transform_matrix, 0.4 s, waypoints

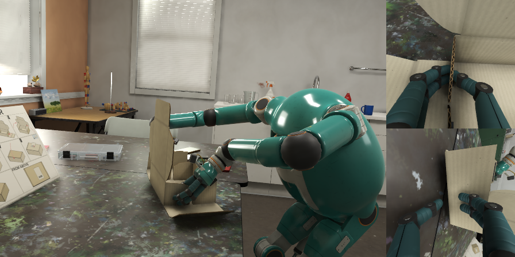R 550 -249 792, -1 80 -59, 0 59 80, 31, tips 0 -24 146, 12 23 146, -12 25 145. L 584 111 771, 74 -1 -67, -1 -100 1, 0, tips 0 8 145, 12 -6 145, -12 -7 147. Base. Camera 854 1056 1144, -30 -94 -15, -95 30 6
right matrix: -1.000 -0.001 -0.009 0.550 -0.008 0.594 0.805 -0.249 0.005 0.805 -0.594 0.792; gripper: 0.031; thumb: 0.000 -0.024 0.146; index: 0.012 0.023 0.146; middle: -0.012 0.025 0.145
left matrix: 0.671 -0.006 0.741 0.584 0.002 -1.000 -0.010 0.111 0.741 0.009 -0.671 0.771; gripper: 0.000; thumb: 0.000 0.008 0.145; index: 0.012 -0.006 0.145; middle: -0.012 -0.007 0.147
base: 0.000 0.000 0.000

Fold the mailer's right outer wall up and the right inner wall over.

right matrix: -1.000 0.002 -0.008 0.538 -0.005 0.515 0.857 -0.205 0.006 0.857 -0.515 0.819; gripper: 0.034; index: 0.012 0.023 0.147; middle: -0.012 0.029 0.147
left matrix: 0.683 -0.006 0.730 0.582 -0.003 -1.000 -0.006 0.112 0.730 0.002 -0.683 0.757; thumb: 0.000 -0.009 0.136; index: 0.012 0.005 0.140; middle: -0.012 0.010 0.138
